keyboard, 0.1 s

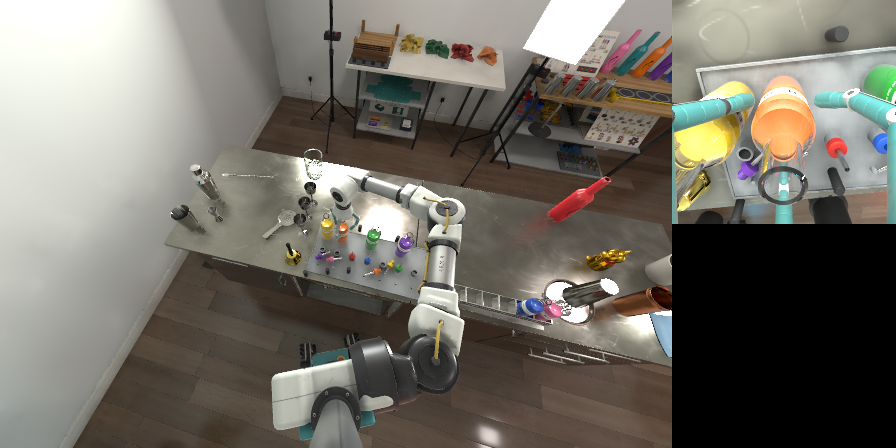R 25 1034 562, 0 100 0, 62 0 -78, 67, tips 0 -39 199, 35 20 199, -34 20 200. Base. Camera 1143, 0 87 50, 100 0 0

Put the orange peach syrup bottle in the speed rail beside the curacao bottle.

> x9 thumb 0 2 0 index -2 -1 0 middle 3 -1 -1
